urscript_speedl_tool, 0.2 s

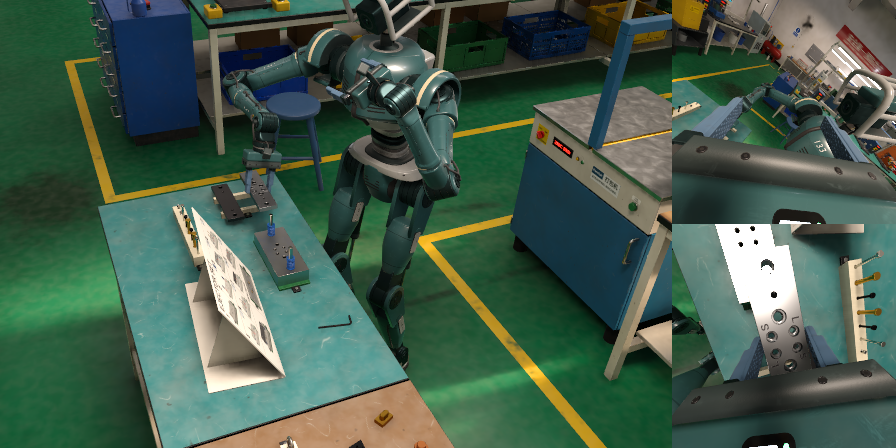R -197 1213 1844, -12 94 -33, -89 -25 -38, 58. L 58 759 1685, -56 11 82, 72 -41 55, 110. Base. Camera 1367, 2 59 81, 100 -4 0

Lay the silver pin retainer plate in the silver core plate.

speedl(in_tool([0.213, 0.057, 0.045, 0.00, 0.00, 0.00]), a=5) # right
rq_move(145) # right
speedl(in_tool([0.000, 0.000, 0.000, 0.00, 0.00, 0.00]), a=5) # left
rq_move(0) # left
set_base([0.000, 0.000, 0.00])
